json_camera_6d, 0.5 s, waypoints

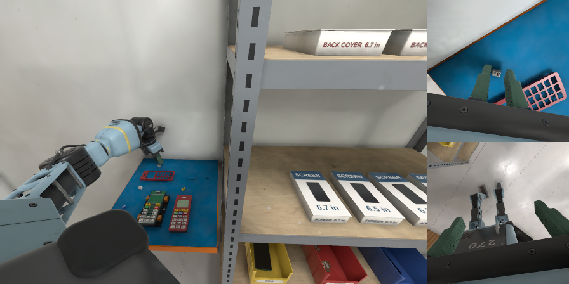R 224 181 68, 0 86 52, 78 32 -54, 110. L -265 90 835, 14 76 63, 72 36 -60, 23. Base. Head 39 32. Camera 547, 0 -85 -52
{"right": {"position": [0.224, 0.181, 0.068], "rotation": [0.629, -0.403, 0.665, 0.778, 0.325, -0.538], "gripper": 0.110}, "left": {"position": [-0.265, 0.090, 0.835], "rotation": [0.682, -0.539, 0.494, 0.717, 0.361, -0.596], "gripper": 0.023}, "base": [0.000, 0.000, 0.000], "head": [0.681, 0.550]}

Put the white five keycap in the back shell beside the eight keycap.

{"right": {"position": [0.224, 0.181, 0.068], "rotation": [0.629, -0.403, 0.665, 0.777, 0.325, -0.538], "gripper": 0.110}, "left": {"position": [-0.265, 0.102, 0.842], "rotation": [0.685, -0.537, 0.492, 0.715, 0.365, -0.596], "gripper": 0.023}, "base": [0.000, 0.000, 0.000], "head": [0.680, 0.550]}
